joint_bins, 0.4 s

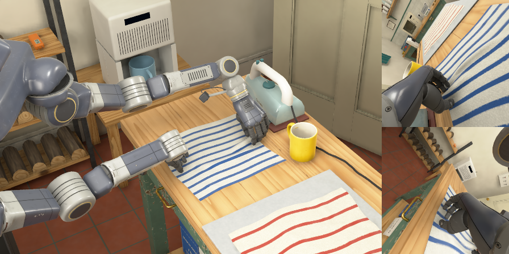R joints -64 67 24 18 17 -60 -97, 315 413 16, 23 27 -94, -70 71 3, 18, tips 15 33 125, 21 77 125, 4 55 125, -12 53 122, -27 55 109. L joints 65 66 -48 27 83 -79 -100, 504 592 16, 15 10 -98, -69 72 -3, 27, tips 15 -16 124, 21 -62 126, 4 -54 126, -12 -54 122, -28 -55 109. Torso joints 599. Camera 813 -798 1192, -27 74 -62, 95 29 -7

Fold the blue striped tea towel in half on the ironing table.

128 128 128 128 128 128 128 15 127 133 128 128 128 128 128 123 128 128 125 128 128 125 128 128 128 128 128 128 128 128 50 128 128 128 128 133 128 128 132 128 128 131 128 128 131 128 128
